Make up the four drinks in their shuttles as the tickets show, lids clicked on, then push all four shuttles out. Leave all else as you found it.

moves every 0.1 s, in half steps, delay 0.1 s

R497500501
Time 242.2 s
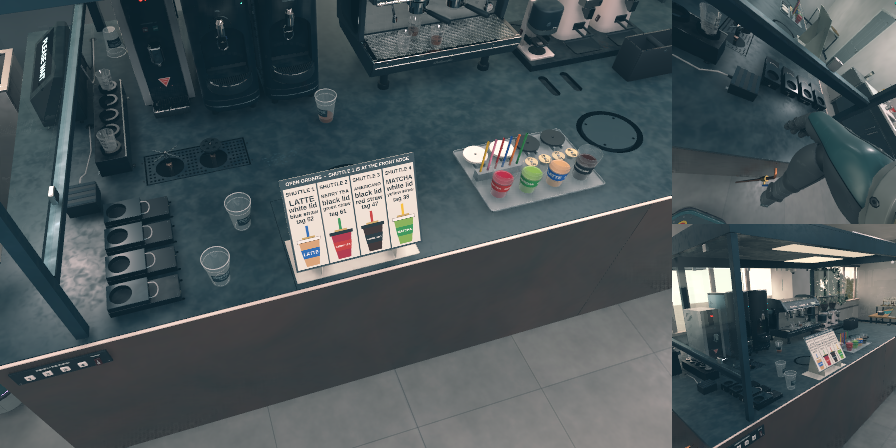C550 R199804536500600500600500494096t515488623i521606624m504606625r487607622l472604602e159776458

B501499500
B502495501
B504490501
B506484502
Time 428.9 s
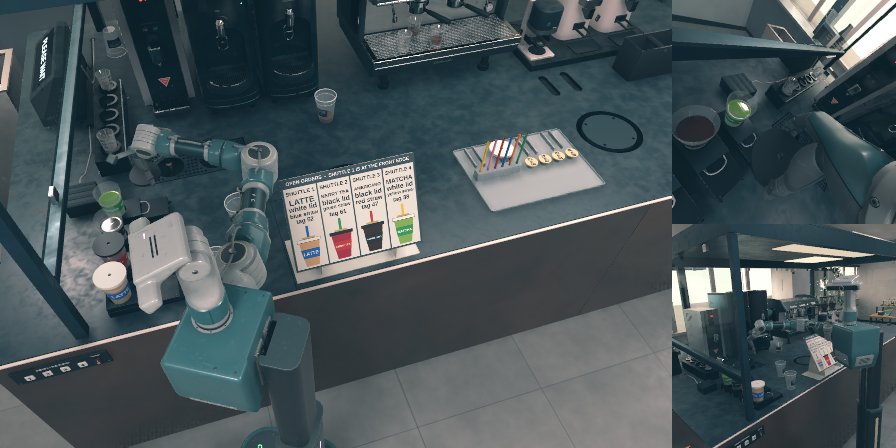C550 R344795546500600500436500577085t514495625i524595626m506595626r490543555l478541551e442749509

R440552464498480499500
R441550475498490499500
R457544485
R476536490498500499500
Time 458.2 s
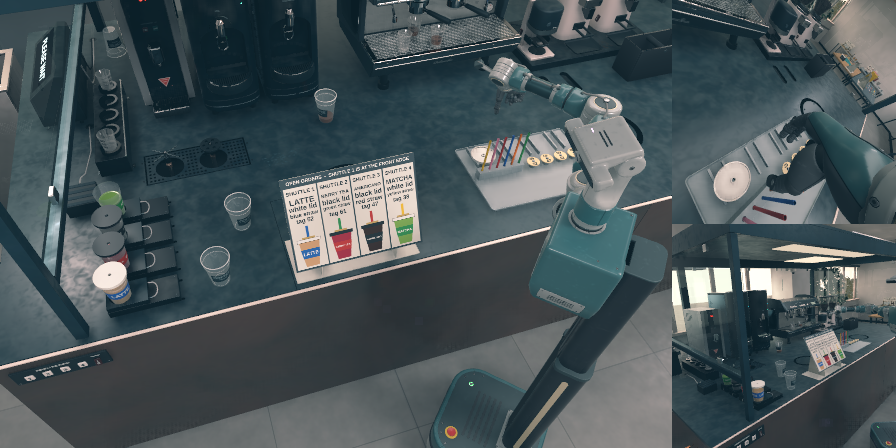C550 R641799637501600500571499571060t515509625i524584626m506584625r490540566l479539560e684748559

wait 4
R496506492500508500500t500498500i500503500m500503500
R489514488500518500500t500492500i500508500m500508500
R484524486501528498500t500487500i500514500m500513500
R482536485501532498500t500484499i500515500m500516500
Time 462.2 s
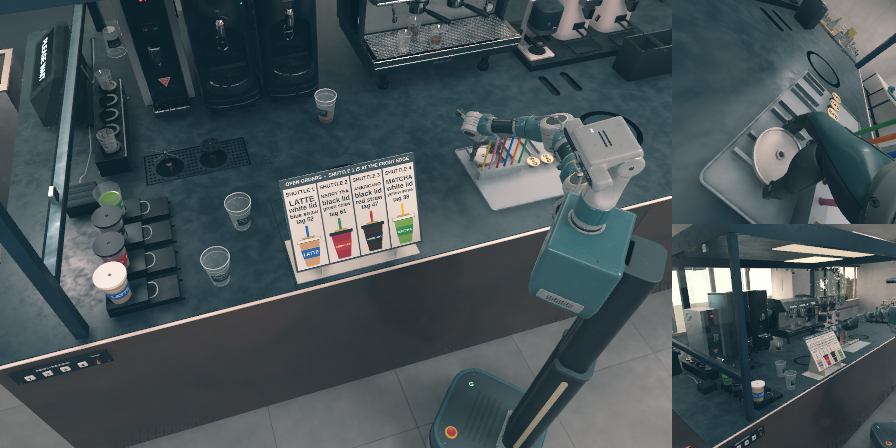C550 R634852632501600501589499545089t515496624i524599625m506600625r490540566l479539560e661767562

Rt501506501i500498501m500499500
Rt501514502i499495501m500497500r500501498l500500497
R501498496t500524502i499493501m500497500r500500497
Rt500520502i499492502m500493500
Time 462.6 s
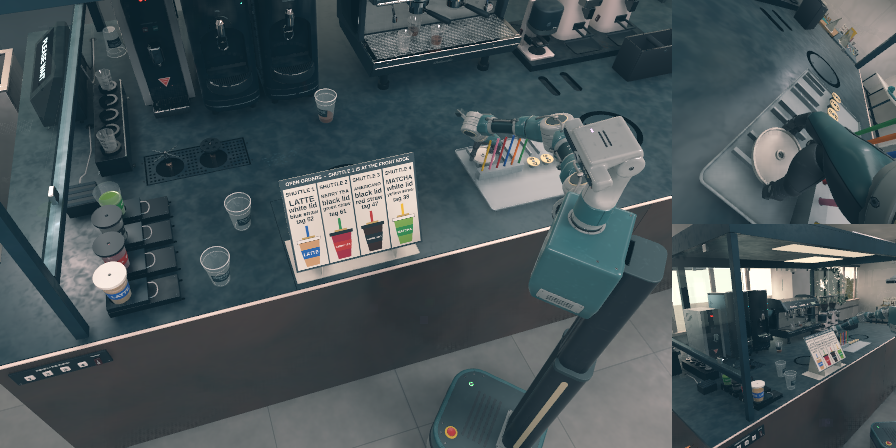C550 R634852632501600501589499545088t515497624i524599625m506600625r490540564l479539557e661767562

Rt500519501i500489502m500490500r500500497l501500498
Rr500500497l501501498
Rl501501498
Rr500500497l500500498
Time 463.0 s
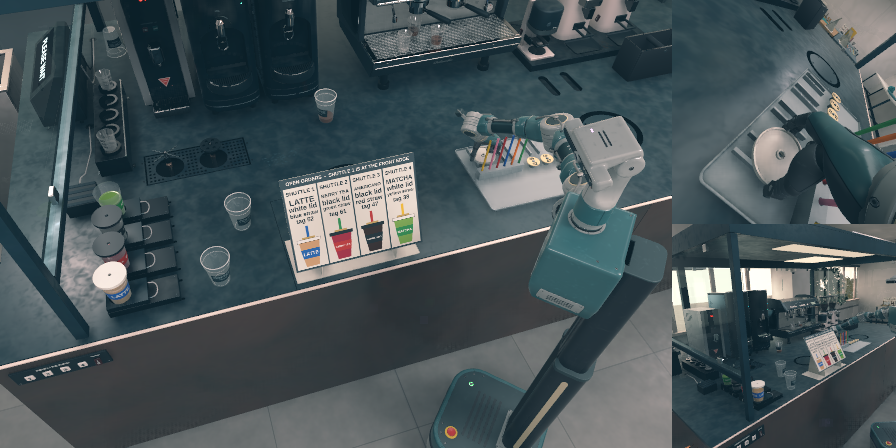C550 R634852632501600501589499545087t515497624i524599625m506599625r491540561l479540555e661767562

hold
R501486496r499501497l500500498
R501466496
R501442496
R499420496i498490501r500501499l500501499
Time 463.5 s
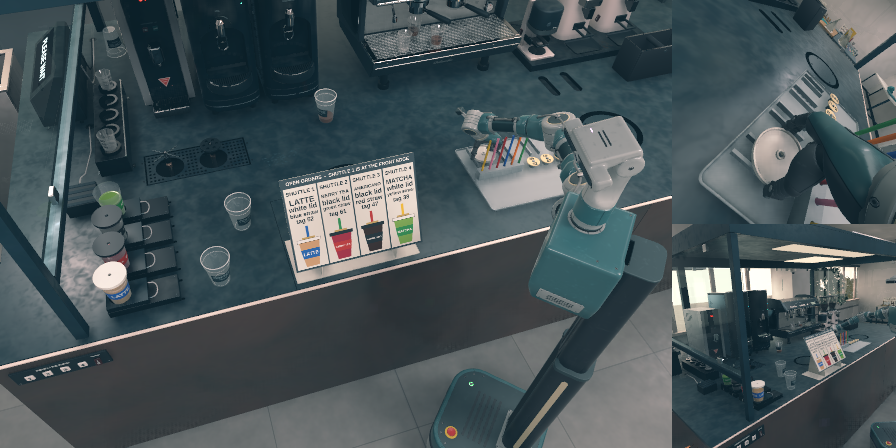C550 R635848632501600501589499545087t515497624i524599625m506599625r490541558l479540553e664764563

R501404496
R501396496
R501392496497500501500r500501499l500501499
R501392496
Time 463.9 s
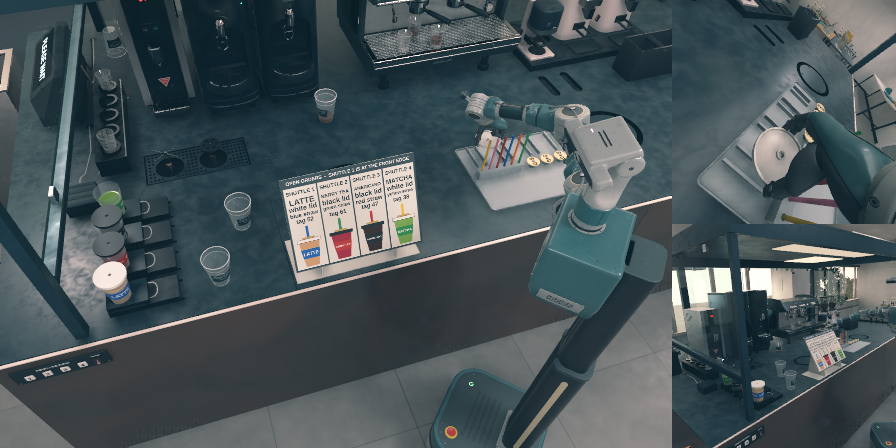C550 R635830632501600501589499545087t515497624i523599625m506599625r490541557l478541552e669758563

R496394494498496499500
R488396487500492500500
R471418475500484500500
R451452460500472500500e506484500
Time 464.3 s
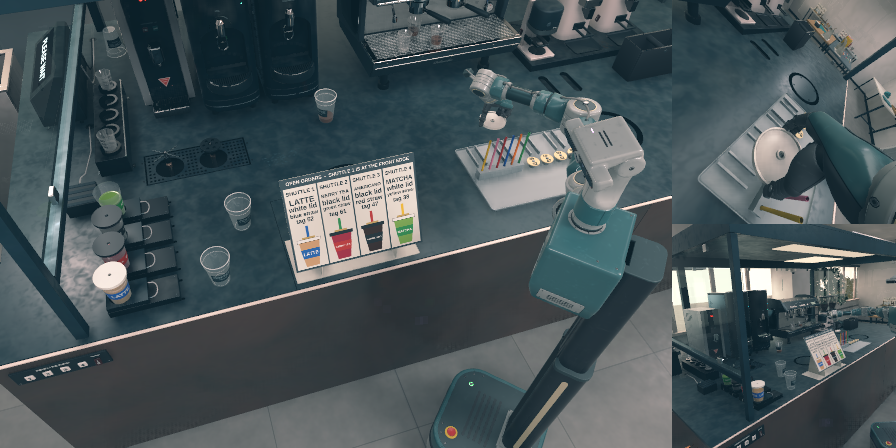C550 R632804630500600501587500549087t515497624i523599625m506599625r490542556l478542551e674752562

R432480451500464500500
R429494448500462500500
R431498449500462500500
R433498449500464500500
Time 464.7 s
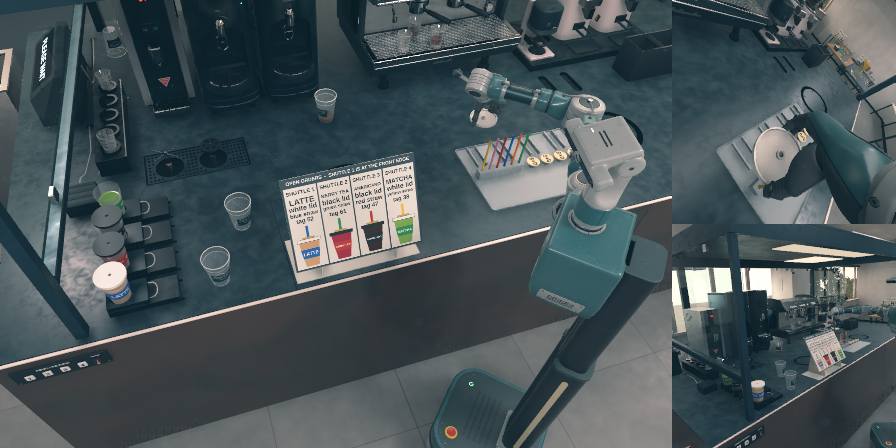C550 R620800622500600500574499567087t515497624i523599625m506599625r490542556l478542551e674751562

R431500449500464500500
R431500449500462500500
R433498449500462500500
R433498449499464502500
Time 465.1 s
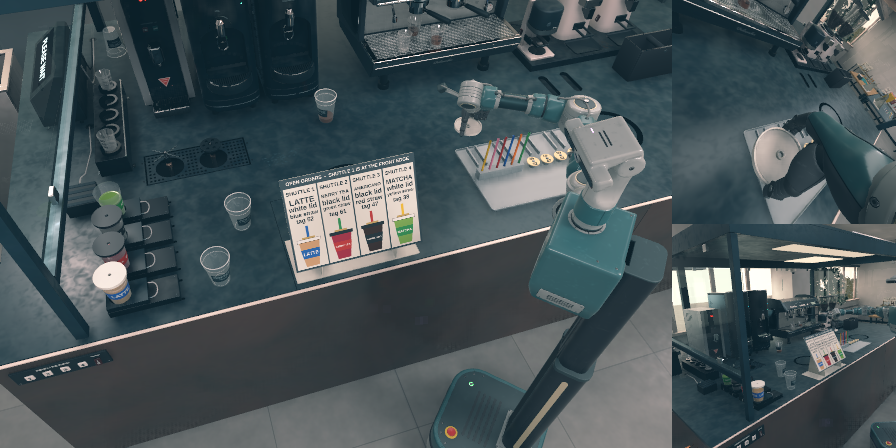C550 R603801610501600501549499587087t515497624i523599625m506599625r490542556l478542551e670752563

R431498449499464502500
R431498449500462500500
R431498449500462500500e473498505
R433498449500464500500e471500505
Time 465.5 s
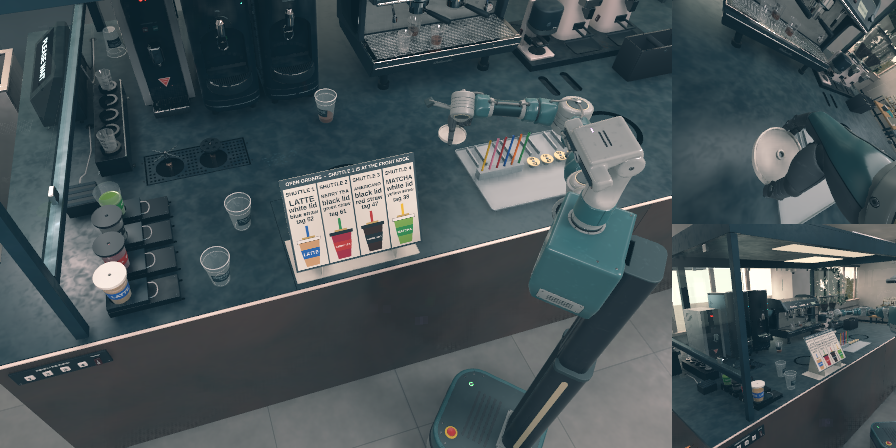C550 R588801599501600500523499597087t515497624i523599625m506599625r490542556l478542551e664753564

R434498447500464500500e469504504
R432500447500462500500
R431498449499462502500
R433498449499464502500
